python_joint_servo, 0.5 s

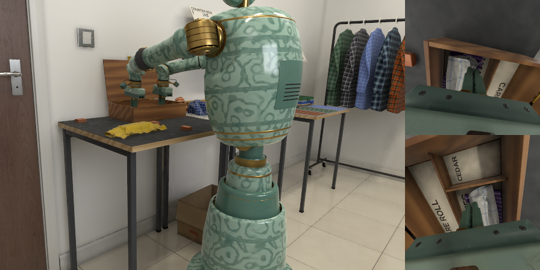R joints 89 3 -100 37 -115 85 99, 651 -97 848, 9 1 -100, -100 -1 -9, 2. L joints 84 3 -83 37 100 -93 -27, 648 90 848, 9 1 -100, 100 -1 9, 3. Torso joints 299. Base. Camera -647 1052 1094, 64 -74 -22, -75 -66 4
right.servo_j([1.558, 0.056, -1.738, 0.638, -2.008, 1.491, 1.732])
right.gripper.move(0.002)
left.servo_j([1.467, 0.044, -1.448, 0.648, 1.753, -1.629, -0.479])
left.gripper.move(0.003)
torso.move(0.299)
base.move(0.000, 0.000, 0.000)

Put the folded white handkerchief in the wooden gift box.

right.servo_j([1.529, 0.005, -1.733, 0.526, -1.996, 1.472, 1.679])
right.gripper.move(0.004)
left.servo_j([1.453, -0.004, -1.441, 0.541, 1.733, -1.589, -0.552])
left.gripper.move(0.004)
